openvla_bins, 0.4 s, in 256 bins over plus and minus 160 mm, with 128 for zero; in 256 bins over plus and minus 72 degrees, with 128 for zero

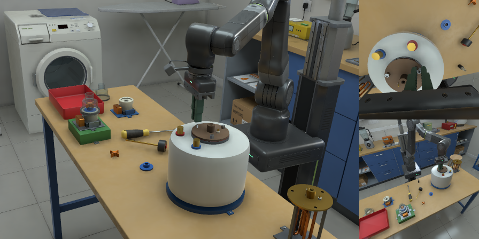R 48 -8 1152, -5 91 42, -36 -41 84, 9. Camera 698, 5 -91 -42

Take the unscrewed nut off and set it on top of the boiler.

123 122 143 124 196 159 0
